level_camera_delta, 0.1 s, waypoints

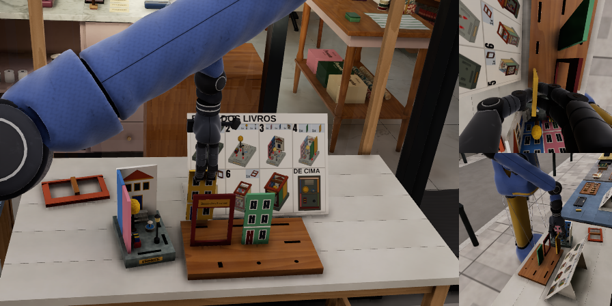R -4 795 1302, 0 100 1, 16 1 -99, 2, tips 0 -14 176, 15 10 178, -15 10 178. Base. Camera 993, 4 49 87, 100 -8 0

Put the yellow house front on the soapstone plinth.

R499493499500500499498t500526486i500479490m500481490 B500501500
